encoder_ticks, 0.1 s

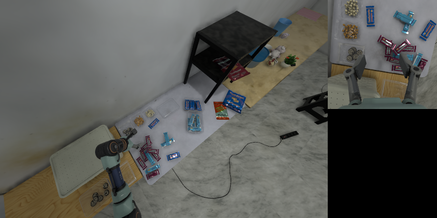R joints -76 -17 124 -22 -95 -120, 155 247 255, 41 9 -91, 20 -98 0, 72. Torso joints 468. Base. Camera 236 49 978, 25 34 -91, 81 -59 0
1188,1858,3461,1793,962,679,72,468,0,0,2048

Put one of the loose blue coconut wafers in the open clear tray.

1188,1857,3461,1794,962,679,72,468,49,32,2048
